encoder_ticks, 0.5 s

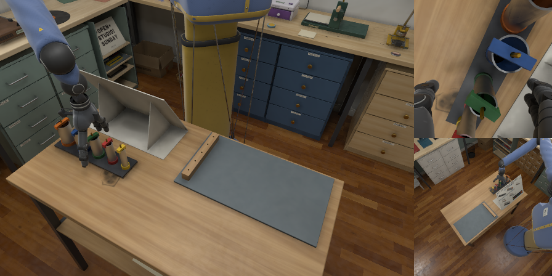R joints 81 86 -113 111 -61 -12 -47, 474 -646 78, 0 -1 -100, -93 36 0, 152, tips 0 -92 176, 15 90 178, -15 90 178. Torso joints 933. Base. Camera 1317 -474 853, -68 22 -70, 28 96 3
2973,3030,765,3309,1355,1909,1514,152,0,-92,176,15,90,178,-15,90,178,933,0,0,2048

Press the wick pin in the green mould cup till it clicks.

3020,3017,690,3296,1387,1909,1511,152,0,-92,177,15,91,178,-15,90,178,932,0,0,2048
